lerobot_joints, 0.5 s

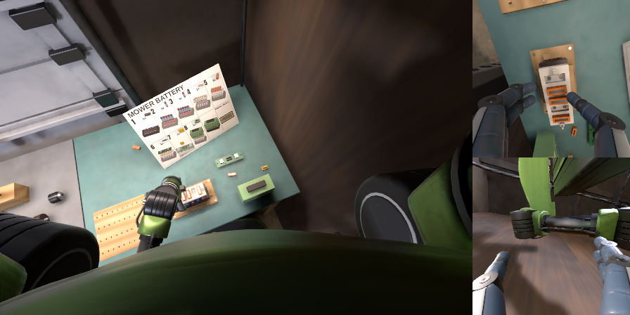R joints 0 -60 99 2 109 0, -2 -227 1275, -13 -2 99, -99 3 -13, 126, tips 0 -75 146, 12 74 147, -12 74 147. L joints -17 -40 130 -13 -53 -158, 270 182 983, -2 -1 -100, 100 1 -2, 47, tips 0 33 146, 12 -31 147, -12 -31 147. Torso joints 814. Base. Head -7 68. Camera 85 -7 1794, 37 -4 -93, -12 -99 0
{"right_j1.pos": 0.0, "right_j2.pos": -59.9, "right_j3.pos": 98.6, "right_j4.pos": 1.9, "right_j5.pos": 108.9, "right_j6.pos": 0.2, "right_grip.pos": 100, "right_thumb_x.pos": 0.0, "right_thumb_y.pos": -74.9, "right_thumb_z.pos": 145.6, "right_index_x.pos": 11.5, "right_index_y.pos": 73.7, "right_index_z.pos": 146.7, "right_middle_x.pos": -11.5, "right_middle_y.pos": 73.7, "right_middle_z.pos": 146.7, "left_j1.pos": -17.0, "left_j2.pos": -40.0, "left_j3.pos": 130.2, "left_j4.pos": -13.3, "left_j5.pos": -53.3, "left_j6.pos": -157.9, "left_grip.pos": 37, "left_thumb_x.pos": 0.0, "left_thumb_y.pos": 32.6, "left_thumb_z.pos": 145.7, "left_index_x.pos": 11.5, "left_index_y.pos": -31.4, "left_index_z.pos": 146.7, "left_middle_x.pos": -11.5, "left_middle_y.pos": -31.5, "left_middle_z.pos": 147.0, "t1.pos": 813.6, "forward.pos": 0.0, "left.pos": 0.0, "turn_left.pos": 0.0, "pan.pos": -6.9, "tilt.pos": 68.2}

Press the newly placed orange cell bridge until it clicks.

{"right_j1.pos": 0.0, "right_j2.pos": -59.9, "right_j3.pos": 98.6, "right_j4.pos": 1.9, "right_j5.pos": 108.9, "right_j6.pos": 0.2, "right_grip.pos": 100, "right_thumb_x.pos": 0.0, "right_thumb_y.pos": -74.8, "right_thumb_z.pos": 145.6, "right_index_x.pos": 11.5, "right_index_y.pos": 73.6, "right_index_z.pos": 146.8, "right_middle_x.pos": -11.5, "right_middle_y.pos": 73.6, "right_middle_z.pos": 146.8, "left_j1.pos": -22.2, "left_j2.pos": -43.2, "left_j3.pos": 129.2, "left_j4.pos": -17.8, "left_j5.pos": -50.6, "left_j6.pos": -150.2, "left_grip.pos": 37, "left_thumb_x.pos": 0.0, "left_thumb_y.pos": 32.7, "left_thumb_z.pos": 145.6, "left_index_x.pos": 11.5, "left_index_y.pos": -30.6, "left_index_z.pos": 146.6, "left_middle_x.pos": -11.5, "left_middle_y.pos": -32.1, "left_middle_z.pos": 147.1, "t1.pos": 813.6, "forward.pos": 0.0, "left.pos": 0.0, "turn_left.pos": 0.0, "pan.pos": -7.0, "tilt.pos": 68.2}
